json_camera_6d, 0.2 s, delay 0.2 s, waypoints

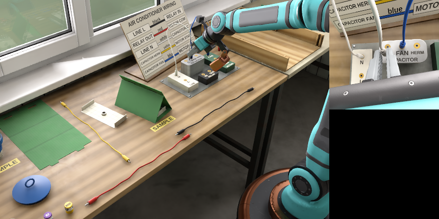R 113 -240 1602, -52 39 76, 59 -49 65, 10. Base. Camera 885, 0 -80 -60
{"arm": {"position": [0.113, -0.240, 1.602], "rotation": [-0.624, -0.781, -0.026, 0.585, -0.489, 0.647], "gripper": 0.010}, "base": [0.000, 0.000, 0.000]}

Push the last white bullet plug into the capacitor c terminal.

{"arm": {"position": [0.101, -0.242, 1.619], "rotation": [-0.624, -0.781, -0.027, 0.585, -0.490, 0.647], "gripper": 0.000}, "base": [0.001, 0.000, 0.000]}
